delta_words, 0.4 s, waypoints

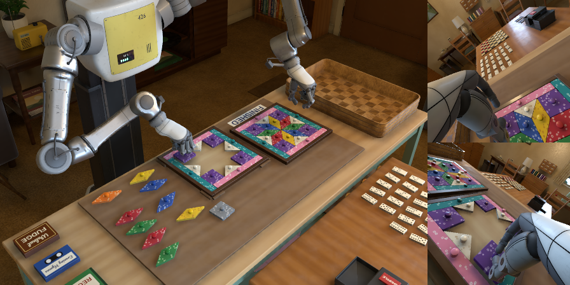R -108 1044 1335, 13 99 8, 88 -8 -46, 0, tips 18 39 123, 19 62 124, 7 47 74, -11 44 66. L 317 950 1495, 0 100 0, -76 0 65, 11, tips 17 -32 122, 18 -70 124, 7 -47 80, -11 -44 71. Base. Camera 1092, 0 60 80, 100 0 0

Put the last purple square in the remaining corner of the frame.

R left 4 down 15 away 1 tipaway 0t499504499i501496498m500500500r500500500 L right 0 open 1t500500500i500500500m500500500r500500500 B500500500
